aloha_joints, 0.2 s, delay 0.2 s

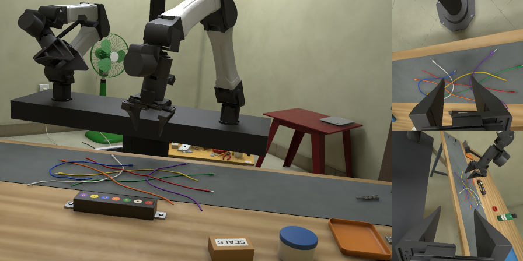R joints -8 -56 151 55 39 93, 207 -160 218, 43 72 -55, 87 -16 47, 75. L joints 21 27 88 58 83 24, 396 134 97, 6 -15 -99, -5 99 -15, 60. Camera 1364 443 396, -94 -18 -28, -21 97 9
[0.358, 0.475, 1.543, 1.017, 1.451, 0.417, 0.80, -0.144, -0.986, 2.633, 0.964, 0.688, 1.623, 1.00]

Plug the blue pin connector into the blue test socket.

[0.462, 0.875, 1.029, 1.280, 1.556, -0.089, 0.80, -0.144, -0.986, 2.633, 0.964, 0.688, 1.623, 1.00]
